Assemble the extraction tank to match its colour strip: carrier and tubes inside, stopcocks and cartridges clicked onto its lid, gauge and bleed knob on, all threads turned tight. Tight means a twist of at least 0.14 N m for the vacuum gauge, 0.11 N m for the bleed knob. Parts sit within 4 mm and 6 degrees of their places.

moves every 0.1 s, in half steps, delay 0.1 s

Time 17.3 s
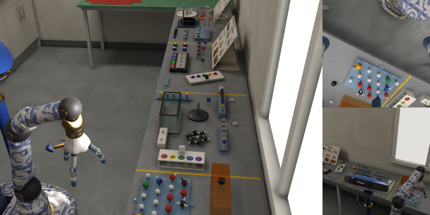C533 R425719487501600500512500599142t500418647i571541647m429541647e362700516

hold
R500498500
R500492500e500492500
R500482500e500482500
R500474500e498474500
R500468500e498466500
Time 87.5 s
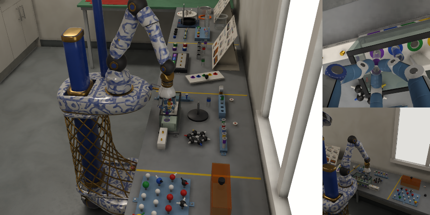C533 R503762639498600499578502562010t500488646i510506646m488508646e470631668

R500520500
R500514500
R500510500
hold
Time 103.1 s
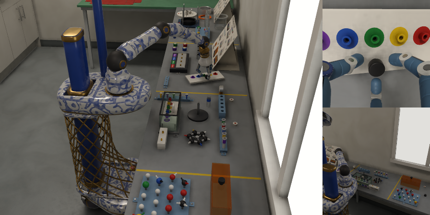C533 R571783775514598511596489474043t500470647i526515647m474515647e497687733

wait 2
Rt500503500i497498500m503498500
Rt500505500i495497500m505497500
Rt500505500m505497500
Rt500505500i495497500m505497500
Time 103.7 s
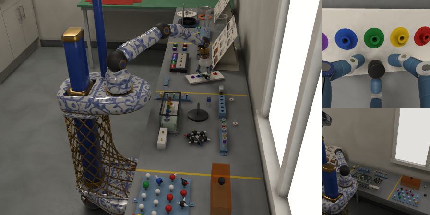C533 R572783775514598511596489474038t500473647i524514647m477513647e498688733

Rt500505500i495497500m505497500
Rt500505500i495497500m505497500
Rt500505500i495497500m505497500
Rt500505500i495497500m501500499
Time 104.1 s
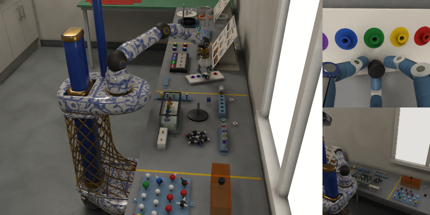C533 R572783775514598511596489474025t500479647i518510647m482510647e498688733

Rt500501499i498499499m503498498
Rt500516492i480489488m522487487
Rt500527484i468481474m535480474
Rt500528483i466480472m536479471
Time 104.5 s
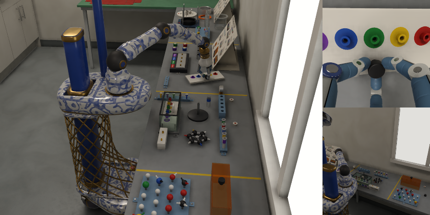C533 R572783775514598511596489474019t500483646i515509646m484509646e498688733

R500494500
R500472500
R498444498m534479472
R493414485500496500500t500530480i463479467m537477468
R485394467500492500500t500534476i460478461m540476462
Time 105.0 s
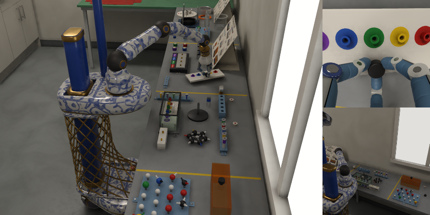C533 R571775774514598510596489474019t500483646i515508646m485509646e496680732

R473396444500484502500t500536472i457476455m543474456
R463408421498476502500m542474456
R456424403498470502500t500536473i458476456
R451438394498464504500
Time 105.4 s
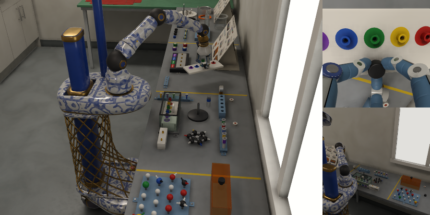C533 R566757763513599511598489485018t500483645i515508646m485510646e490663725

R449452386498462504500
R446464384498462504500e464434429
R446472380498462504500
R446476380498462502500
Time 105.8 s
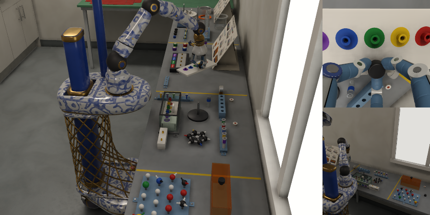C533 R555746739509599513599490513018t500483645i515509646m485510646e482644709

R446480378500460502500
R444484380500460504500
R444484380500462504500
R446484380500462502500
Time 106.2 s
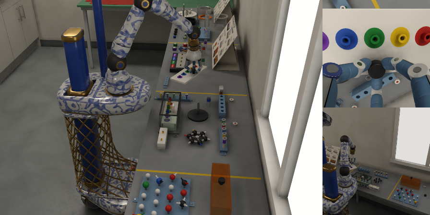C533 R543742713504599515591490541018t500483645i515509646m485510646e474634693

R446484378500462502500
R446484380500462504500
R444486378502464504500
R446492380502468502500
